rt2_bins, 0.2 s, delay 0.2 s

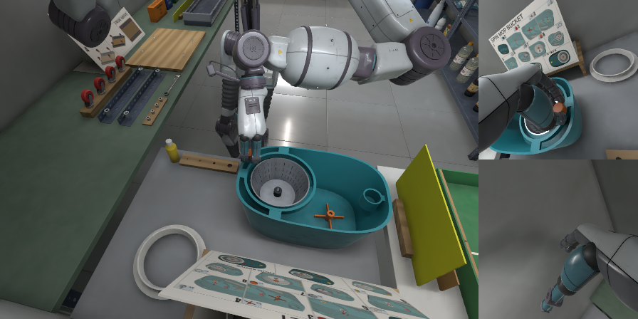R 727 -32 779, 68 60 -43, 70 -71 11, 119, tips 21 -14 152, 30 130 154, 6 130 155. L 549 225 225, 0 0 -100, -87 -49 -1, 19, tips 22 -38 153, 34 -78 155, 9 -77 154. Camera 973 385 749, -57 -26 -78, -38 92 -2

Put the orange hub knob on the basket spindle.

0 128 128 128 128 128 128 0 128 128 128 128 128 128 128 128 128 133 155 116 128 127 148 247 128 128 128 128 128 128 128 128 128
